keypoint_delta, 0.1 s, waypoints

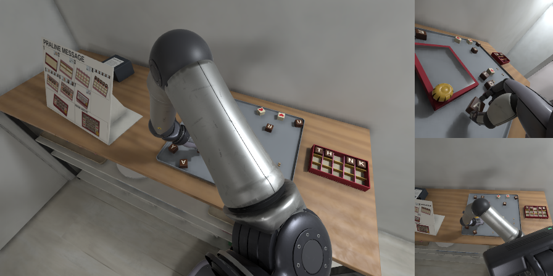R -22 574 412, 6 97 24, 99 -3 -12, 14, tips 13 19 105, 13 56 105, 5 37 59, -8 34 53. Base. Head -46 52. Camera 1426, 0 78 62, 100 0 0

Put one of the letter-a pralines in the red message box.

R502484500514500498486501501t500506499i501495498m500500498r500500499 E502500
